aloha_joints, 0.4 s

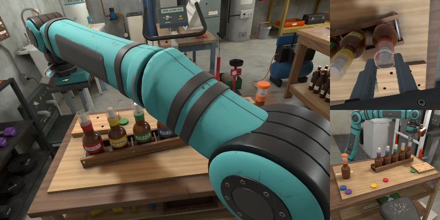R joints -56 9 76 0 95 37, 440 570 228, 1 0 -100, -33 94 0, 28. Camera -32 201 553, 81 18 -56, 15 -98 -8
[-0.985, 0.158, 1.322, -0.006, 1.655, 0.644, 0.25]

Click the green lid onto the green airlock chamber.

[-0.929, 0.201, 1.238, -0.004, 1.698, 0.390, 0.53]
